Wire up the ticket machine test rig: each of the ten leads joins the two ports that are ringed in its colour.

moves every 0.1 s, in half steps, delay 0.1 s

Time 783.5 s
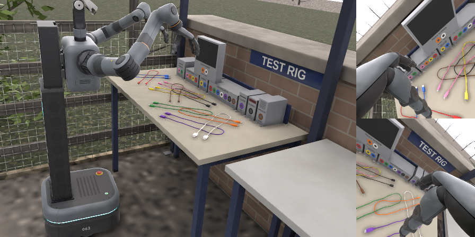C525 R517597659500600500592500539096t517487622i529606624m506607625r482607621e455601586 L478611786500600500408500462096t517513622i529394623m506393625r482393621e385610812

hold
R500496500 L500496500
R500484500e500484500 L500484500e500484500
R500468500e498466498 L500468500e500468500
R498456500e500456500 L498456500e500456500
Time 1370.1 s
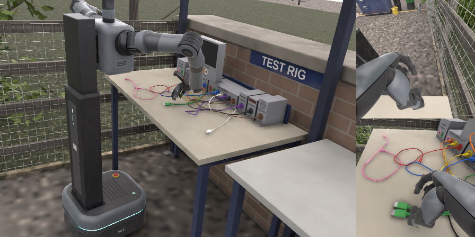C525 R508677698453588492505512599016t517524608i526569609m506544575r487541566e522578611 L394647804474588539564485575018t517478608i526430609m506456575r487460567e350566788

hold
R498498500
Rt501503500i500497500
R498500500t500505500i499494500
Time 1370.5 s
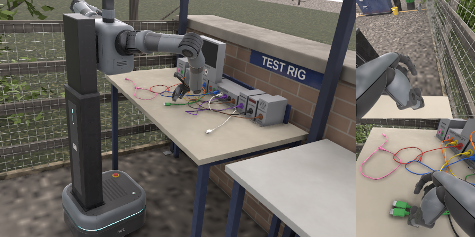C525 R508678698454588492505512599016t517524608i526569609m506544575r487541566e522578611 L394647804474588539564485575018t517478608i526430609m506456575r487460567e350566788

R496498498502502498500
R492496495t500503500i499494500
R489496493502502498500i499494500
R489498493502502496500t500501500i499494500
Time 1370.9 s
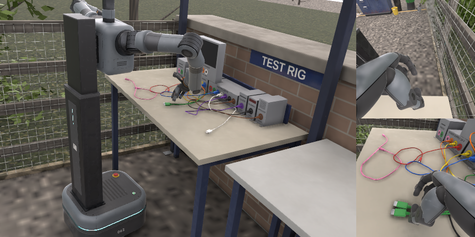C525 R507677698454589493506511599007t517529608i525562610m506544575r487541566e521578609 L394647804474588539564485575018t517478608i526430609m506456575r487460567e350566788

R489500493502502496500t500502500i499494500
R489502493504502498500t500503500i499494500
R489502493504502498500t500503499i499494499
R489504493502504498500t500504500i499495499
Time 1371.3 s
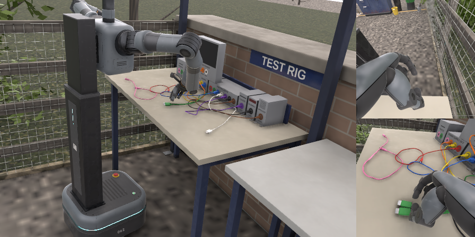C525 R504678696456590496508508599001t517531608i525554610m506544575r487541566e520578606 L394647804474588539564485575018t517478608i526430609m506456575r487460567e350566788

R489506493502502498500t500504500
R491506493502502496500t500504500
R491506493502502496500t500505500
R490506495502502498500t500505500
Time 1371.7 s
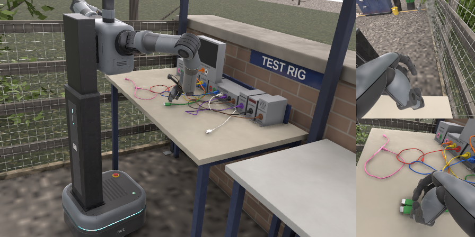C525 R502679695458591499510506599000t517536608i524550609m506544575r487541566e518578604 L394647804474588539564485575018t517478608i526430609m506456575r487460567e350566788

R492506497502502500500t500505500
R496506498t500501499i500498499
R496504498502500498500t501502498m500500498r500500498
Ri500497498m500500497r500500497
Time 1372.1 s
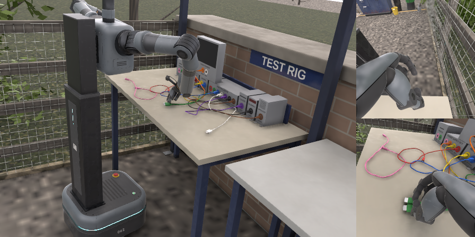C525 R501680694459591500511505599000t517539608i524551609m506544575r487541566e518579604 L394647804474588539564485575018t517478608i526430609m506456575r487460567e350566788

R498500500m500500497r500500497
Ri500498499m500500497r500500497
Rm500500497
hold
R502504500
